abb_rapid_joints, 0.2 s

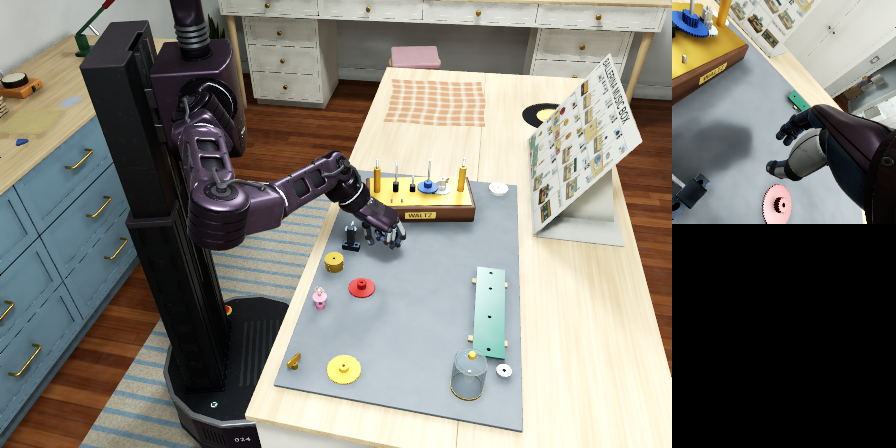R joints 115 83 -129 135 44 -65 78, 416 -302 963, 0 1 -100, 97 -23 0, 30, tips 13 18 105, 20 60 106, 5 61 105, -8 34 55, -18 33 50. Torso joints 682. Base. Camera 302 -1131 1704, 2 77 -64, 100 -6 -5
MoveAbsJ [114.6,83.0,-129.1,135.4,44.0,-65.4,77.7], vmax, fine, tool0;
g_MoveTo 30.0;
Set_thumb [12.7,17.8,104.9];
Set_index [20.0,60.3,105.8];
Set_middle [5.4,60.6,105.3];
Set_ring [-8.2,34.0,55.3];
Set_little [-17.6,33.1,49.6];
Set_torso [681.8];
Set_base [0.0,0.0,0.0];

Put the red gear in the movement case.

MoveAbsJ [111.6,96.1,-127.8,134.5,44.4,-57.2,59.0], vmax, fine, tool0;
Set_thumb [12.6,17.2,104.8];
Set_index [20.0,60.2,105.8];
Set_middle [5.4,60.7,105.3];
Set_little [-17.4,33.2,49.7];
Set_torso [685.9];
